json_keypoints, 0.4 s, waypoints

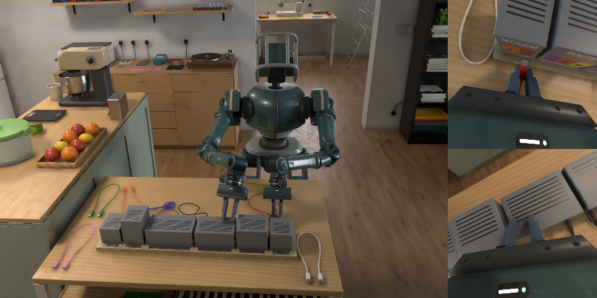R 708 -190 106, 61 -15 -78, -25 -97 -1, 25. L 641 -6 59, 55 -2 -84, -3 -100 1, 13. Base. Camera 1986 -63 1020, -89 -9 -44, -9 100 -4
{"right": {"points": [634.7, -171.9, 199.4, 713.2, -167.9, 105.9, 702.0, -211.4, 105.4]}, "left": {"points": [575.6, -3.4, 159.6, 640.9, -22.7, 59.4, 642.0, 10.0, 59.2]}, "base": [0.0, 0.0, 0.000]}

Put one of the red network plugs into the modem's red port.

{"right": {"points": [636.2, -173.3, 174.0, 712.4, -168.0, 78.9, 701.2, -211.3, 78.0]}, "left": {"points": [593.8, -6.6, 154.7, 658.6, -19.0, 54.0, 659.2, 0.9, 53.9]}, "base": [0.0, -0.2, 0.000]}
